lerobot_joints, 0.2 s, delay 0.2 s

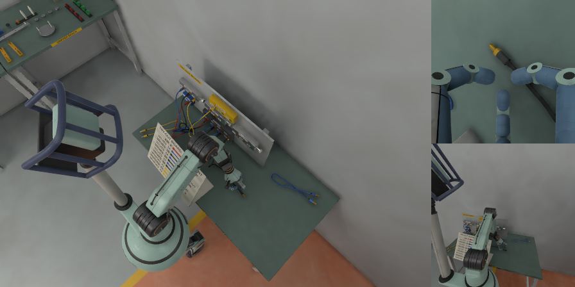R joints -4 49 112 -70 38 -20, 432 -113 801, 2 -57 -82, 0 82 -57, 23, tips 0 -20 133, 17 10 133, -17 10 133. Torso joints 304. Base. Camera 66 -338 2278, 28 32 -90, 72 -69 -2
{"j1.pos": -3.9, "j2.pos": 49.5, "j3.pos": 111.8, "j4.pos": -70.4, "j5.pos": 37.9, "j6.pos": -20.0, "grip.pos": 16, "thumb_x.pos": 0.0, "thumb_y.pos": -19.8, "thumb_z.pos": 132.8, "index_x.pos": 17.0, "index_y.pos": 9.7, "index_z.pos": 132.7, "middle_x.pos": -17.0, "middle_y.pos": 9.8, "middle_z.pos": 132.7, "t1.pos": 304.4, "forward.pos": 0.0, "left.pos": 0.0, "turn_left.pos": 0.0}

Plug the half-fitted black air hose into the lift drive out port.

{"j1.pos": -2.1, "j2.pos": 51.7, "j3.pos": 110.0, "j4.pos": -67.3, "j5.pos": 38.8, "j6.pos": -19.9, "grip.pos": 16, "thumb_x.pos": 0.0, "thumb_y.pos": -19.7, "thumb_z.pos": 132.8, "index_x.pos": 17.0, "index_y.pos": 9.6, "index_z.pos": 132.8, "middle_x.pos": -17.6, "middle_y.pos": 10.5, "middle_z.pos": 132.0, "t1.pos": 304.5, "forward.pos": 0.2, "left.pos": 0.0, "turn_left.pos": 0.0}
